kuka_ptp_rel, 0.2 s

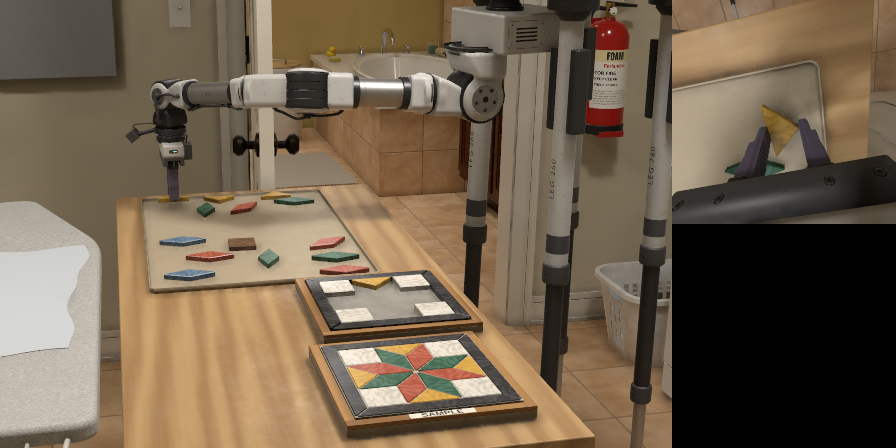R joints 5 95 102 58 80 83 -50, 797 -362 37, 1 0 -100, -21 -98 0, 36. Torso joints 653. Base. Camera 1436 1832 655, -41 -86 -29, -90 43 0

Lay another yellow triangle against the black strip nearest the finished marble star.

PTP_REL {A1 -6.61, A2 1.96, A3 -0.68, A4 8.20, A5 -0.44, A6 -0.06, A7 -1.40}
GRIP(30.4)
